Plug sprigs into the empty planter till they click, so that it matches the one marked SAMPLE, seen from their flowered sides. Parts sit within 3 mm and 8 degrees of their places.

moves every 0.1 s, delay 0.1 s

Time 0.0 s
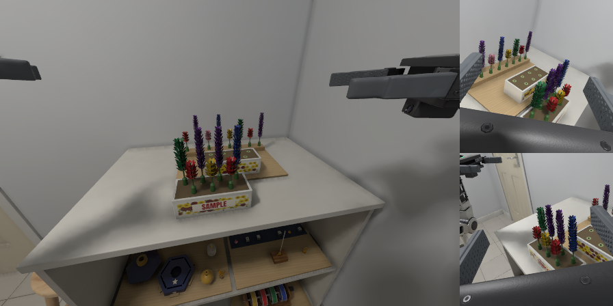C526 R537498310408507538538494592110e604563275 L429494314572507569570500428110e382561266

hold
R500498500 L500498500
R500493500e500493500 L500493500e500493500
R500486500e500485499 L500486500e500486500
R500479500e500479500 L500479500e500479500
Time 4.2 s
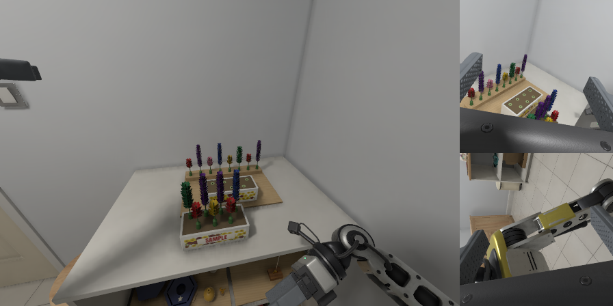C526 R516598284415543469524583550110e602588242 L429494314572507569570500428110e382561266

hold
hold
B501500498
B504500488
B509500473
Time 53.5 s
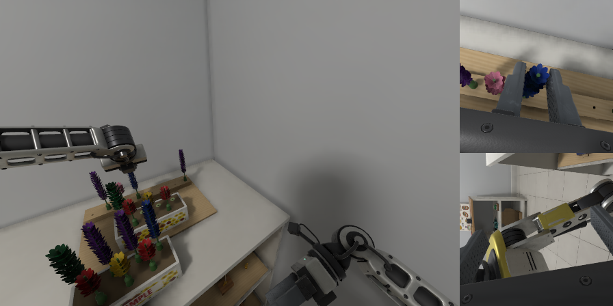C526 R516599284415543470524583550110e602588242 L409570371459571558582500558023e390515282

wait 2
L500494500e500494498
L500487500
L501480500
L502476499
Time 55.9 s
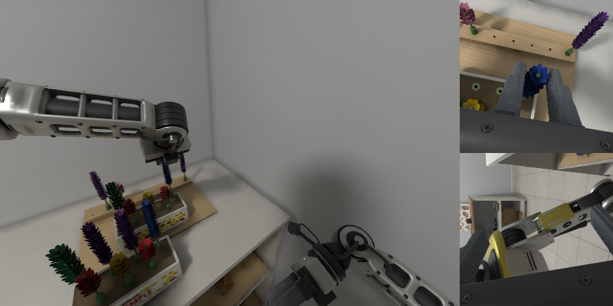C526 R516599284415543470524583550110e602588242 L448555357460571558582500557023e409503290

L500506500
L500506500
L500506500
L500506500
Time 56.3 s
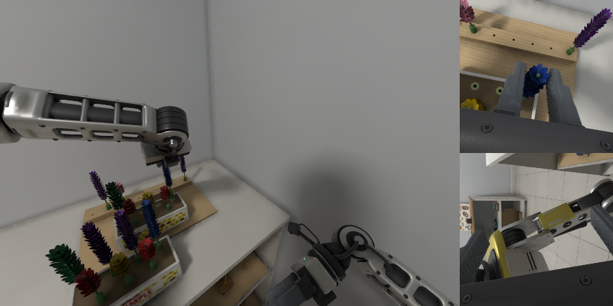C526 R516599284415543470524583550110e602588242 L448557357460571558582500557023e409504290

L500505500
L500505500
L500506500
L500506500
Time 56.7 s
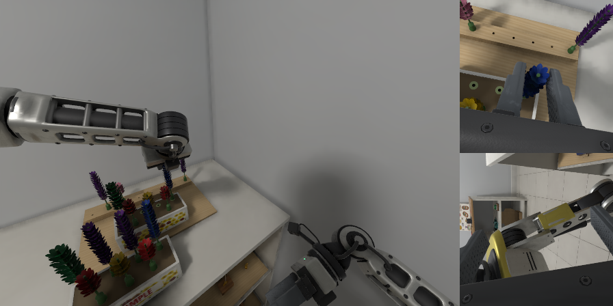C526 R516599284415543470524583550110e602588242 L448559357460571558582500558023e409505291

L500508500
L500511500
L500513499
L499515499
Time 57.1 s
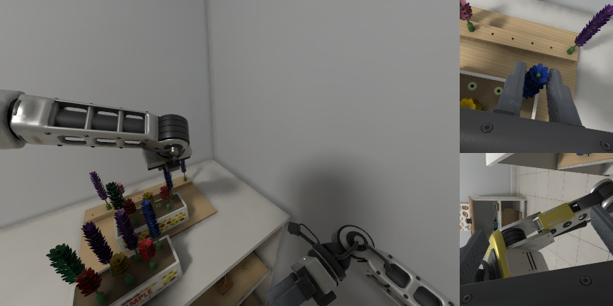C526 R516599285415543470524583550110e602588242 L448560357459569559582499557023e409505291

L499501501499500499500
L499500501498500499500
hold
L500500500
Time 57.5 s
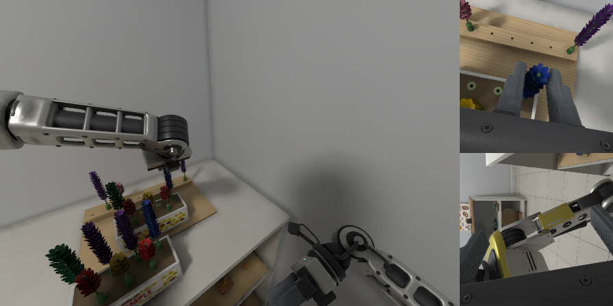C526 R516599284415543470524583550110e602588242 L448560357460570559582499557023e408505291

hold
hold
L499499500499500500500
L499498500
hold
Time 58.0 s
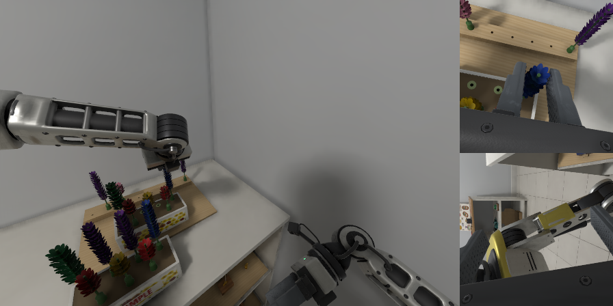C526 R516599284415543470524583550110e602588242 L448560357460571558582499557023e408505290

hold
hold
L500500500500500500500
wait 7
L500500500500500500513
hold
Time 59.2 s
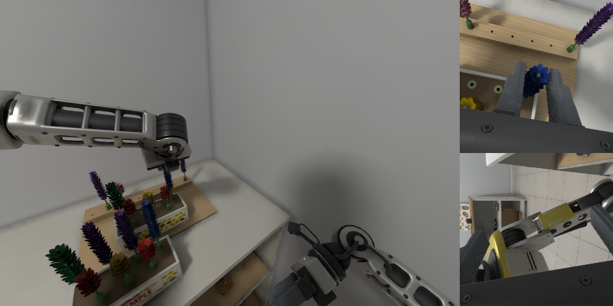C526 R516599284415543470524583550110e602588242 L448560357461571558582498557026e408505290

hold
hold
L499499501
L495491507499500501500
L490482514
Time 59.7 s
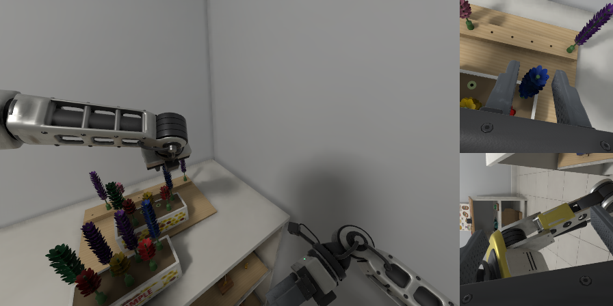C526 R516599284415543470524583550110e602588242 L447558358460571558582499557036e408505290

L487477524500500501500
L488478533501500501500
L501490539502500502500
L513503542502500502500
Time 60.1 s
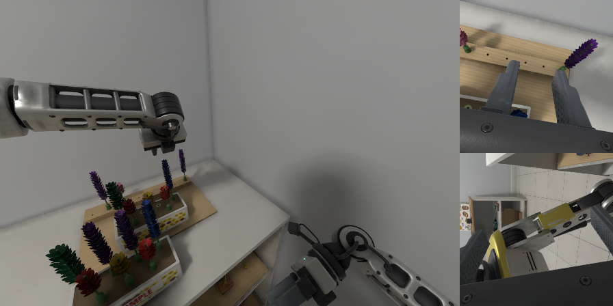C526 R516599284415543470524583550110e602588242 L444550371459570558582500558036e412505292

L521512542502500502500
L521514539502500502500
L518512531
L513508521501501501500
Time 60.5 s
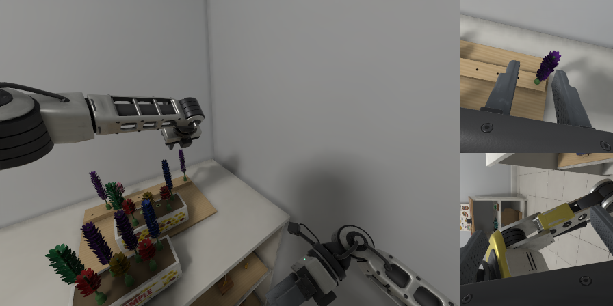C526 R516599284415543470524583550110e602588242 L452555387457568559581501558036e428512300

L507504510
L503502503
hold
hold
L496510508501500500500
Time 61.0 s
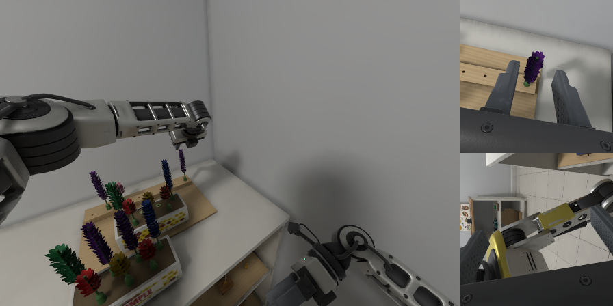C526 R516599284415543470524583550110e602588242 L454556390457568560582501557036e432513301

L491520515
L488527517501500499500
L489525516
L491520512
